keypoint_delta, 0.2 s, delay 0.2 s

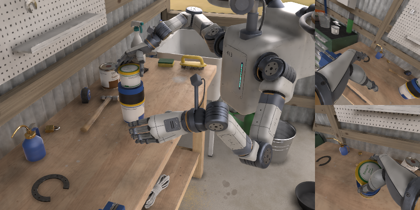R -136 571 1241, -21 83 -52, -94 -3 33, 96, tips 15 -4 125, 21 111 120, 4 107 124, -13 106 121, -28 106 101. L -40 522 782, -39 51 76, 90 3 44, 96, tips 15 12 123, 21 -106 124, 4 -106 125, -13 -107 122, -28 -104 102. Camera 817, -2 51 86, 100 4 0

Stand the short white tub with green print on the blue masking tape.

R500502500490500504511501496t499508501i500495501m500497500r501500500l500500500 L500500500
